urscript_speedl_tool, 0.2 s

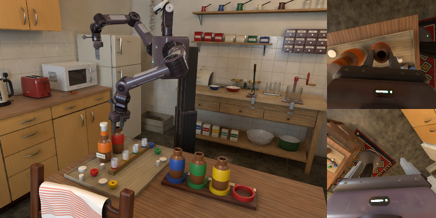R -495 151 1777, 0 100 0, -33 0 94, 110. L -249 501 1212, -21 96 20, 70 0 72, 40. Base. Camera 646, 1 29 96, 100 -3 0

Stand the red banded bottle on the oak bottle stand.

speedl(in_tool([0.002, -0.001, 0.001, 0.00, 0.00, 0.00]), a=5) # right
rq_move(0) # right
speedl(in_tool([0.012, -0.001, -0.054, 0.00, 0.00, 0.00]), a=5) # left
rq_move(186) # left
set_base([0.000, 0.000, 0.00])
